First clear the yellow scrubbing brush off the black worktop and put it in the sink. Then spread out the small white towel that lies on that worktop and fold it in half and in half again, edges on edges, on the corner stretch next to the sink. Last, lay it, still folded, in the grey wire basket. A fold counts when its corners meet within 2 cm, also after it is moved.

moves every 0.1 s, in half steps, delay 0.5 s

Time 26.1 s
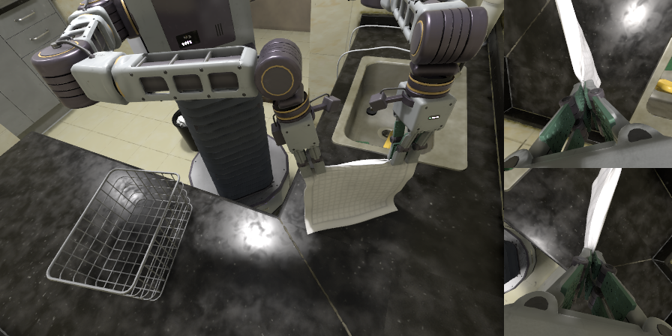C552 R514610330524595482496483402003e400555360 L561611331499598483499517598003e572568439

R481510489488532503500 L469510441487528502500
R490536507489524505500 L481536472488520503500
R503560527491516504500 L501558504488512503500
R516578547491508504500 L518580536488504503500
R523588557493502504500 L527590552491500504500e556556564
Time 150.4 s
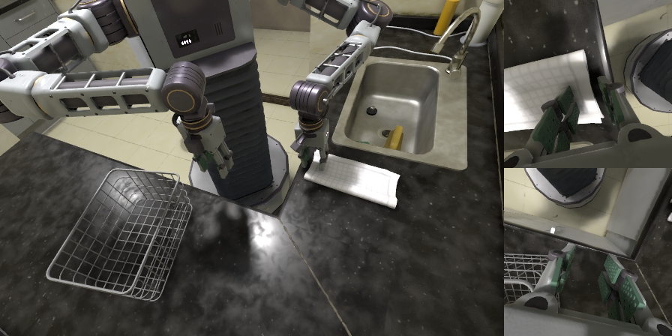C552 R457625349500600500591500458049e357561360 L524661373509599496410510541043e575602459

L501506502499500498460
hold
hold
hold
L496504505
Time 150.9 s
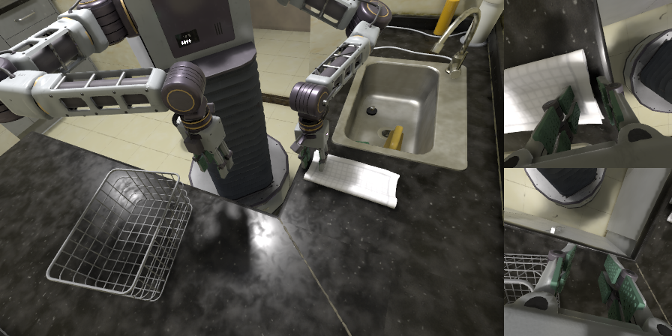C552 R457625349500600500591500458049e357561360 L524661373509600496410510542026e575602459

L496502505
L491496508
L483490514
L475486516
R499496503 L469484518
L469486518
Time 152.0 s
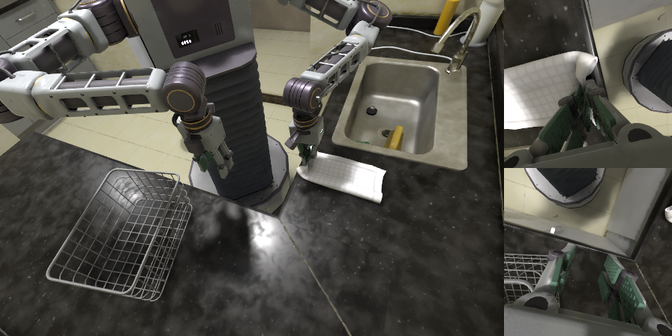C552 R457625349500600500591500458049e357561360 L519658376509599496410510541006e574602459

L539442479509506518500e512470497
L552438473511506524500
L562442467513508527500
L570456464514508529500
L572476460512508530500
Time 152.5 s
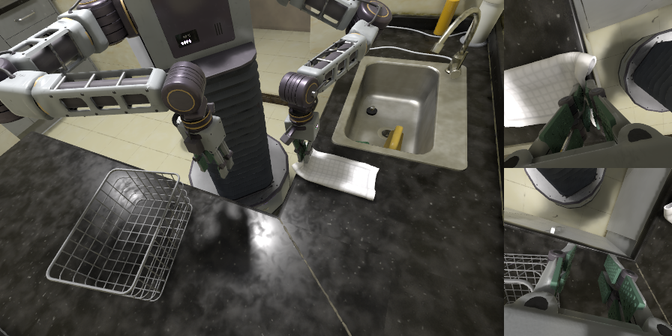C552 R457625349500600500591500458049e357561360 L519654376505600497410506542006e575601459

L569498462512508530500
L560508468512508526500
L547510477509506518500
L528506484505504511500
hold
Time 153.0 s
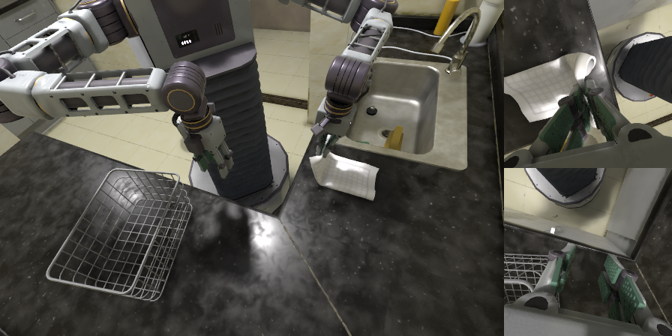C552 R457625349500600500591500458049e357561360 L534641368483598509414481547005e577595457

hold
hold
L499498503
hold
L502500499501498502500
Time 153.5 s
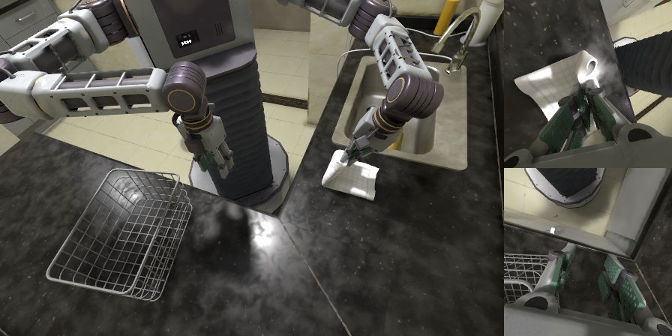C552 R457625349500600500591500458049e357561360 L547643361466592518422461549005e573596451

L507506496502496503500
L516514492504494507500
L529528486507488510500
L537536480509484511500
L541540478508484509500
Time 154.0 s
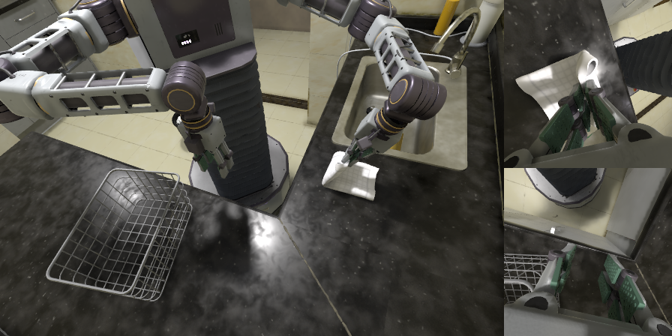C552 R457625349500600500591500458049e357561360 L547644361466592518421461548005e573596451

L536534482506488506500
L526528488502492503500
R502498503 L516520492501496502500
R515500505 L509512496
R534506509499500498503 L503506498
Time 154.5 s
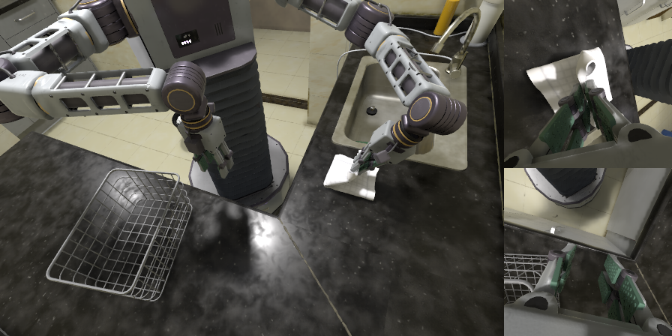C552 R457625349500600500591500458049e357561360 L555652356456588520421452537005e569598445

R561510513498498497500e557500489
R582514516497498495503 L499498503500498500519
R596516519498500494500
R600518521498500494500 L499492503
R600518521497500492500 L502484499
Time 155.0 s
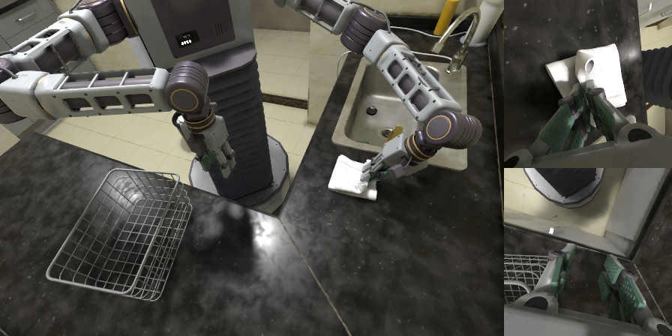C552 R461626350500600500591500458050e361562359 L560657354454587520420450534005e566598441

R600520521497500492503 L508474497
R601518520496498493500 L516462495499500498500
R601518520496498493500 L522454493497502492507
R600518521497500492500 L531456492495500484500
R599518519497500492503 L538462492490500478515
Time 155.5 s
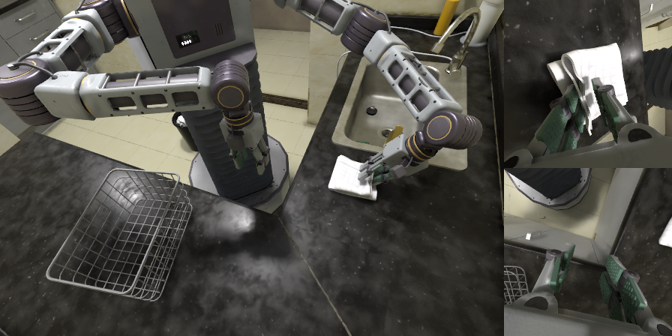C552 R485631354504600498591495458053e382564357 L560657353454587520420450533024e567598441

R600518521497500492500 L542468492488500470500e515472509
R599518519497498492500 L547472491485500467508
R593516518497498492500 L544474490485500467500
R579516515496500493500 L539480494488500470503
R555510512497500495500 L527482494490500478500
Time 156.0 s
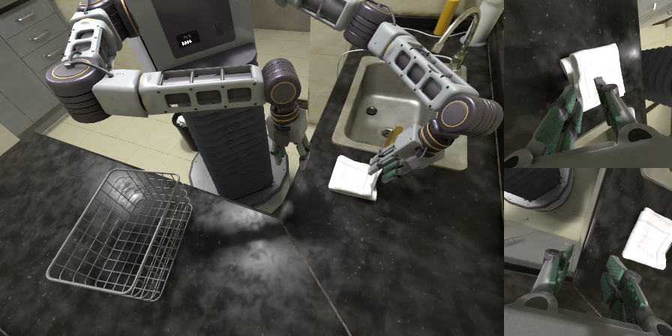C552 R512637358509600496591490459059e406568361 L567647351462591516416459535039e569593441

R533504507 L515488497494500487500
L504492499
hold
hold
hold
